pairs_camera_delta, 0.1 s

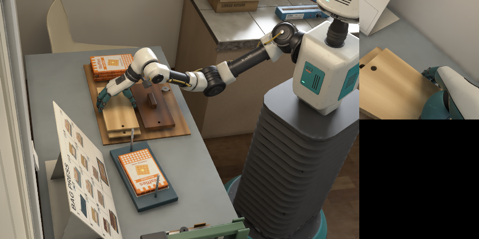R -234 -46 1821, -10 73 67, -96 12 -27, 96, tips 16 -17 121, 21 112 121, 4 110 123, -13 111 120, -28 103 103. Base. Camera 1251, 12 -74 -67

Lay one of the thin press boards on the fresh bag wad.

position x=+3 y=-12 z=-11 rotation rx=+0.0 ry=+0.0 rz=+0.1 grip=-1 thumb thumb_x=-2 thumb_y=+7 thumb_z=+2 index index_x=+0 index_y=-7 index_z=+2 middle middle_x=+0 middle_y=-2 middle_z=+1 ring ring_x=+1 ring_y=-4 ring_z=+1 little little_x=+0 little_y=+0 little_z=+0 | base forward=+0 left=+0 turn_left=+0.0
